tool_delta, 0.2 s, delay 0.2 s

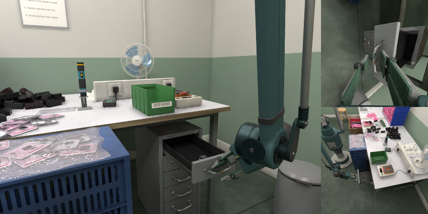R 248 428 708, -30 73 61, -33 -68 66, 42. Camera 467, 0 22 98, 100 2 0

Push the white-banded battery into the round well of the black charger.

R500511460508499523500
